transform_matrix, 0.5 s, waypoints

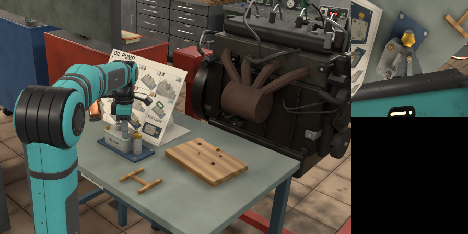R 518 343 922, 0 0 -100, -67 -74 0, 12. Camera -257 -671 1583, 64 64 -42, 71 -70 4
matrix: 0.740 -0.673 -0.002 0.518 -0.673 -0.740 -0.003 0.343 0.001 0.004 -1.000 0.922; gripper: 0.012

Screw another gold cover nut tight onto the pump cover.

matrix: -0.391 -0.920 0.003 0.518 -0.920 0.391 0.004 0.343 -0.004 -0.001 -1.000 0.922; gripper: 0.000
